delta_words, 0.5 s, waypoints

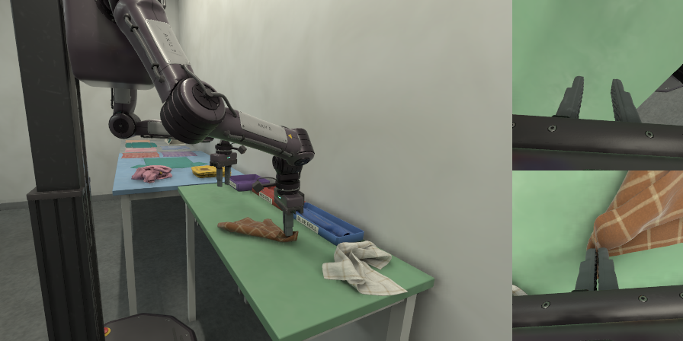R 105 328 715, 7 100 4, -26 -2 97, 2. L -122 272 1024, -1 100 0, -58 0 -81, 33. Base. Camera 365, 1 21 98, 100 -3 0

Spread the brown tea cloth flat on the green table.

R right 0 tipaway 0 close 2 L right 54 down 16 near 82 ccw 13 tipright 1 B500500500
